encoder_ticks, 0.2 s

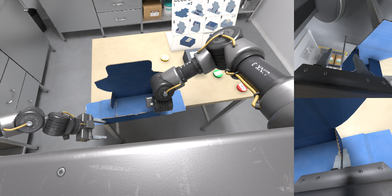R joints 71 7 -124 103 -58 -57 1, 453 -81 879, 51 4 -86, 7 -100 0, 3. L joints 38 57 -87 117 -31 -14 37, 311 187 890, 4 -62 -79, 100 6 0, 66. Torso joints 904. Base. Head -6 63. Camera 112 -5 1580, 45 -4 -89, -10 -100 0
2859,2129,638,3223,1384,1405,2055,3,2483,2695,1058,3382,1695,1889,2473,66,904,0,0,2048,1984,2766

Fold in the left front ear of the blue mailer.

2856,2129,632,3218,1400,1395,2044,0,2525,2647,1073,3333,1649,1909,2508,66,904,0,0,2048,1985,2765
